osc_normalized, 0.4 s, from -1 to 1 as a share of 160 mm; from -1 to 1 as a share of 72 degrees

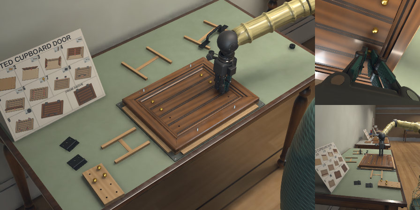R 534 -441 52, 0 0 -100, -47 -89 0, 13. Base. Camera 200 982 1361, 29 -65 -70, -91 -41 1

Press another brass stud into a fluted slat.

[0.001, 0.001, -0.053, 0.000, 0.000, 0.000, 0.88, 0.000, 0.000, 0.000]
